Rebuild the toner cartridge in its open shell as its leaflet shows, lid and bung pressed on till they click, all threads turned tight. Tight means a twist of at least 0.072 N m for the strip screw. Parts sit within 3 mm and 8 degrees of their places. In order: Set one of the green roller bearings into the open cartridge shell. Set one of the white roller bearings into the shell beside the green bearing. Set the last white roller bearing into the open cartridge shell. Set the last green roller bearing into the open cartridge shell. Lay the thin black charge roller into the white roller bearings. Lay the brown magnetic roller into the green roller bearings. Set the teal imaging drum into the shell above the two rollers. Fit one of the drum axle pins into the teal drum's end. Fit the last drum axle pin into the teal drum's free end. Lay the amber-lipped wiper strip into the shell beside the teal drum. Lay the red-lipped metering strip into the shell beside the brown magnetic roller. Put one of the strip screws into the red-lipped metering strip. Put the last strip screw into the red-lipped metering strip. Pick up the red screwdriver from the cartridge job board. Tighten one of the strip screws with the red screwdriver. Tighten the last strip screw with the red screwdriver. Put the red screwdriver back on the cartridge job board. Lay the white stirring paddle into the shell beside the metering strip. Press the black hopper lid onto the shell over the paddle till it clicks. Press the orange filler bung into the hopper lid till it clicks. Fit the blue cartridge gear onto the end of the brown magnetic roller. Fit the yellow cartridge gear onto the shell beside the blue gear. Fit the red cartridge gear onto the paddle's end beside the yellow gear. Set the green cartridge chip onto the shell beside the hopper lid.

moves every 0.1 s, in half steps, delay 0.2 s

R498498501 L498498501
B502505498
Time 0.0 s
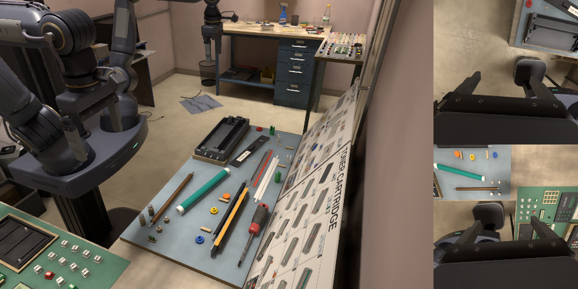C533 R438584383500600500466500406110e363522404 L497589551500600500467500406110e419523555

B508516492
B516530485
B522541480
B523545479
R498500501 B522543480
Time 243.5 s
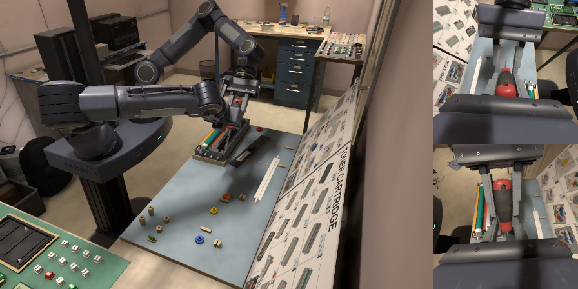C533 R513614453530570565591499460027e423562387 L513609455472572436409501541033e494550560

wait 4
L498498501498500501517
hold
hold
L498498501500500500500
hold
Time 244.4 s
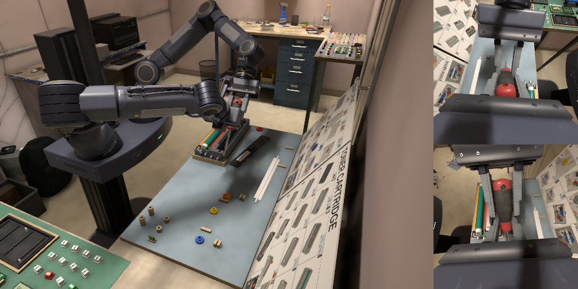C533 R513614453530570565591499460026e423562387 L513609455472571436409501541049e494550560

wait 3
L501492506
L503486512
L509470526
L517454543503498501500e485492526
L526442569509492505500e472482532
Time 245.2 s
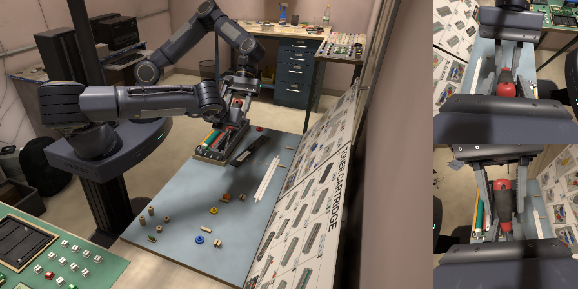C533 R513614453530570565591499460026e423562387 L514607457471571436409500541050e493549562

R497498499 L533444590517482510500
R501502487498500501500 L539472603535460520500
R505510467495500502500 L539510609551440528500
R511524436487500506500 L540536611559428529500
R516532408480502509500 L540546611556422523500
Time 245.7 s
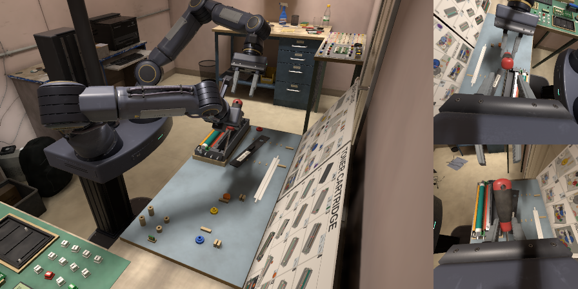C533 R513615451529571564592499460026e423563387 L523597479477580445403484518050e483540568

R519534385474502511500 L540552616554418518500
R522536370471500513500e530516509 L542556621553416512500
R524536367467500514500e539520514 L542556621548420505500
R523536368465502515500e546520521 L539550614541426499500
R522540366461502515500e555524526 L534542601533438494500
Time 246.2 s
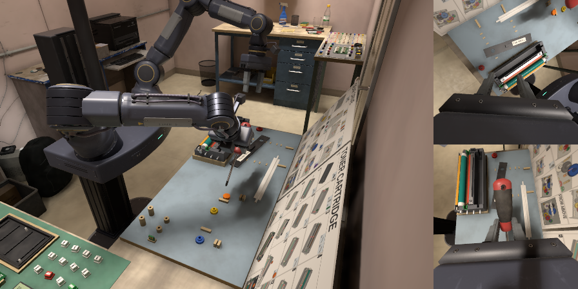C533 R518624423522585548591500460026e429566388 L535610509490597478423479439050e477535565

R521546368459500516500 L526532580524454494500
R520554382462500517500 L518518551514472496500
R517562394463502516500 L510510533507484497500
R510560428472502510500 L504504514504494498500
R504550459481500506500
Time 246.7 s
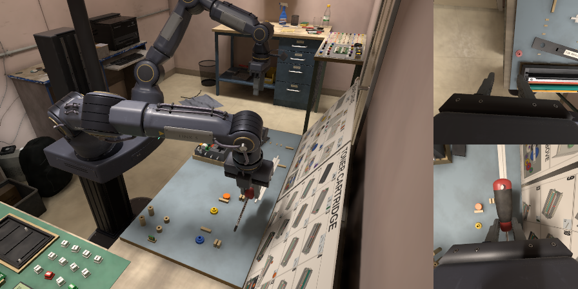C533 R524639386506599514591500459026e444576396 L544620531499600499459498409050e477535565

R501536482
R500524496 L498498501
R497514499
R498506501
R498502501
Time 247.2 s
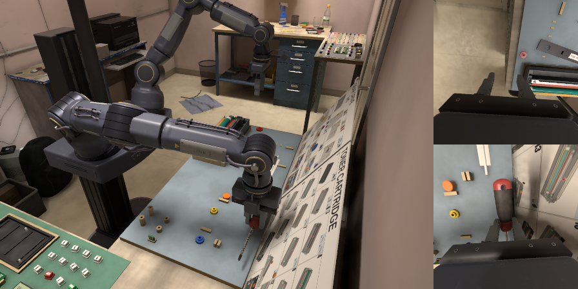C533 R525648380503600505591500459026e448581398 L544620531499600499459499409050e477535565

hold
hold
hold
R496500502
R496504502
R496510500
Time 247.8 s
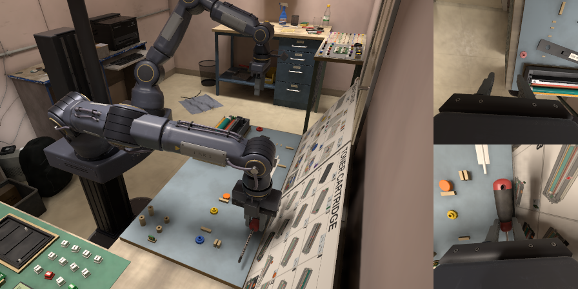C533 R525649380503600506591500459026e448581398 L544620531499600499459499409050e477535565

R494516501498502501500
R494516501
R496512502
R498508501
R498506501
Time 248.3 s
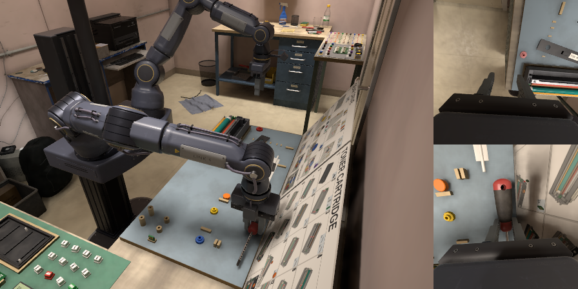C533 R525653380503600505591500458026e448582397 L544620531499600499459499409050e477535565

hold
hold
R498498501500500500514
hold
R498496501
hold
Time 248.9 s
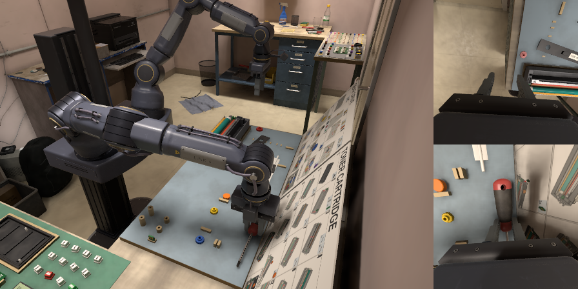C533 R525653380502600505591500458036e448583397 L544620531499600499459499409050e477535565

hold
hold
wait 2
R496492500 L500504485500506500484
R494484501 L502510464499514498500
R487468499500506500500 L506516434501530497500
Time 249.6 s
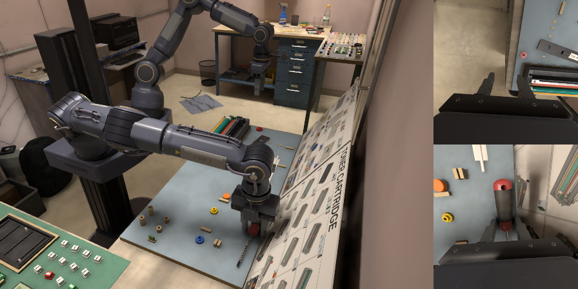C533 R524652380502600505591500458040e448582397 L544620530499600499458499409050e478535564

R478452499500518500500 L509522406502544499500
R456432495499544503500 L514524382500560500500
R435424496500570504500e438428477 L514524374500568500500e562550442
R416430493500584504500 L514524374499574498500
R405442494500592504500 L515526369499580498500
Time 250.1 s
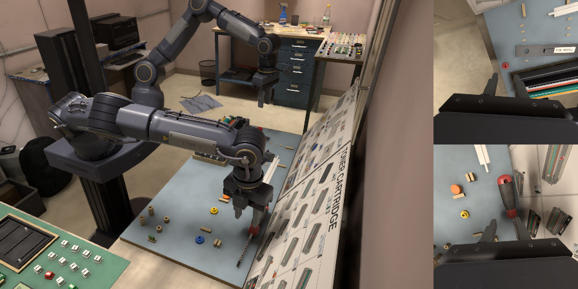C533 R516639379502600503574501432040e438569394 L547626505499600500423500437034e490543553

R398454492500594504500 L515530371499582498500
R396460493499592503500 L516536373499584498500
R396462491499588503500 L514546382499586498500
R398464492499582503500 L511554397501582497500
R412466495499566503500 L510554428501564497500
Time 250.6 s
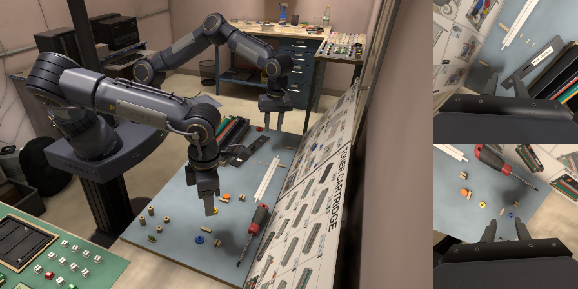C533 R490626377502600500499500400040e415547394 L551636470500600500400500509034e502561530

R434470499501546502500 L506548460499540498500
R456476500501530502500 L504536485497520499500
R474484501501516502500 L501524497
R487492501 L501512502500502500500
R494496501498502501500 L499506503500500500500
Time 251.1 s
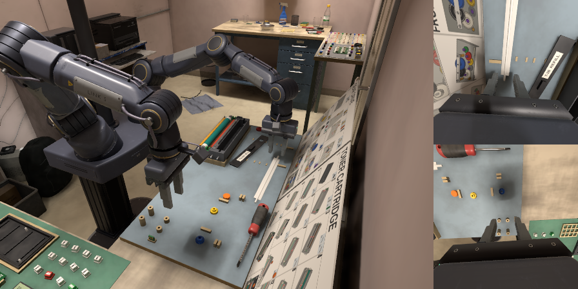C533 R474619376500600500459500409040e402537400 L552648459500600500409500542034e504572519

Re499506494 L499502503
R499498503500500500500
hold
hold
hold
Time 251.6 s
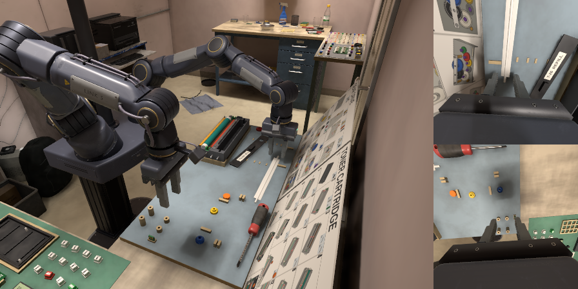C533 R473619376500600500459500409040e401538399 L552648459500600500409500542034e504573519

hold
L498498501
R499498503
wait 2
R499498503 L499506503
L499514503
L499522503
L499524503
L498520501
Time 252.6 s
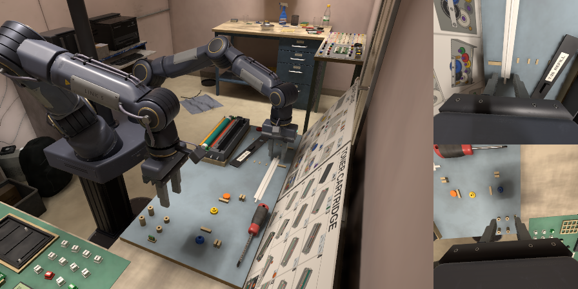C533 R474619376500600500459500409040e402538399 L553651459500600500409500542034e504574519

L498512501
hold
hold
L499498503500502500466
hold
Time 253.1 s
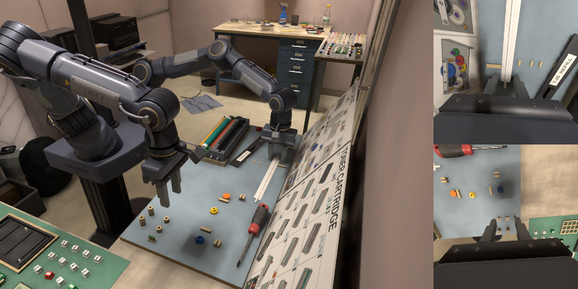C533 R474619376500600500459500409040e402538399 L553654459500600500409500542034e505576518

hold
hold
hold
hold
hold
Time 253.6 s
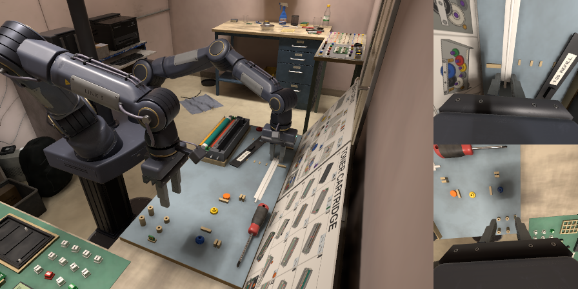C533 R474619376500600500459500409040e402538399 L553654459500600501410500543020e505576518

hold
L498492501
L497484503
L493468510
L487454521499500498500
R499498503 L474438546499500494500e491438559
L462428572500498491500e480416583
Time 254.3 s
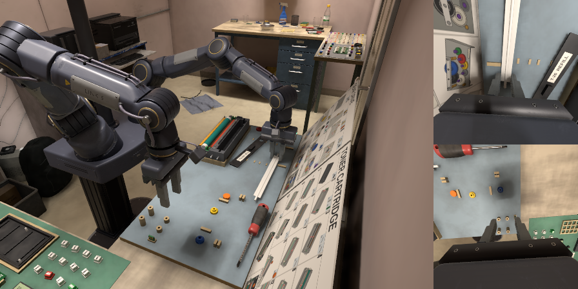C533 R474619376500600500459500409040e402538399 L552650460501600501410500543020e504571521

L451430592502498490500e465408594
L444436601502500490500e452410595
L439448610502500490500e441414598
L437458611504500489500e431424592
L439470610504500489500
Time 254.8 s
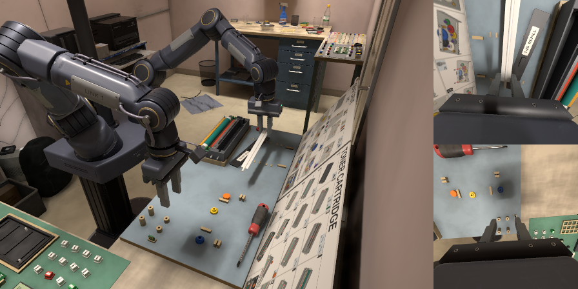C533 R474619376500600500459500409040e402538399 L541632481510599501410509543020e493547546

L445484598502500490500
L457500576502500490500
L470510555
L485516531501500497500
L493518514
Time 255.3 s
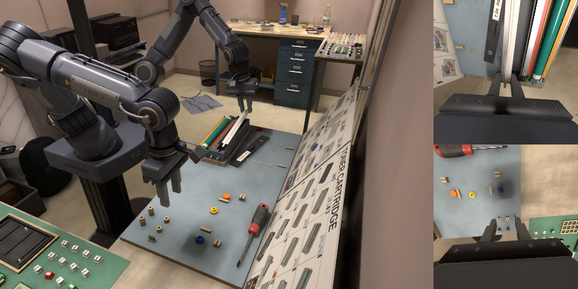C533 R474619377500600500459500409040e402538399 L527628506520598504411517543020e476534562

L497514503
hold
L498502501
hold
hold
